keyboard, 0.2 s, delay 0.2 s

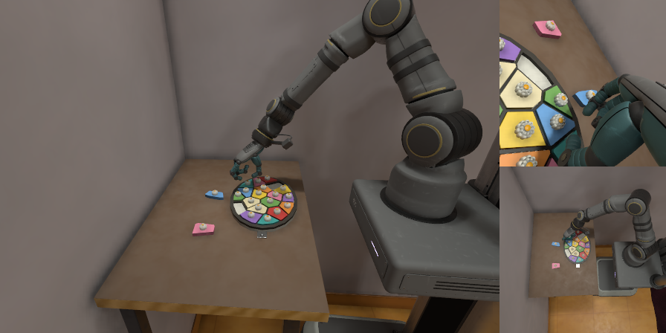R -13 388 654, 1 100 0, -95 1 -30, 17, tips 14 19 91, 14 60 92, 6 37 61. Base. Camera 1289, -1 47 88, 100 1 0

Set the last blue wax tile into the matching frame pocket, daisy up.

> a29 f7 s3
